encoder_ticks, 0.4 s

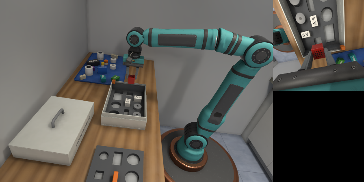R joints -3 -13 111 0 82 80, 519 23 970, 0 -1 -100, 97 22 0, 37. Base. Camera 322 850 1442, 16 -82 -55, -96 -26 12
2014,1899,3316,2045,2978,2959,37,0,0,2048

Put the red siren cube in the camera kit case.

2007,1898,3330,2048,2965,2966,31,0,0,2048
